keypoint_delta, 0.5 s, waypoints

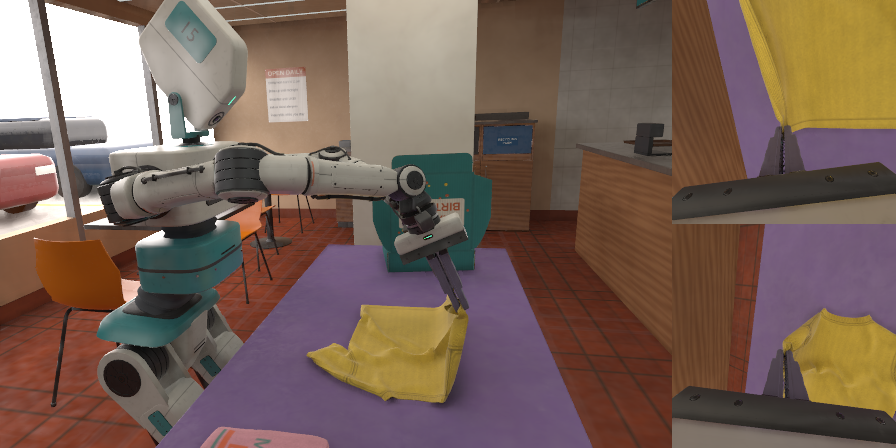R 226 368 833, 40 91 -8, -90 41 18, 4. L 277 450 1144, 43 90 -9, -88 44 18, 3. Base. Camera 529, -1 23 97, 100 4 0

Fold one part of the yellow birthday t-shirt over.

R504536500506496499498500501 L509532497519491497509493499 B500500500
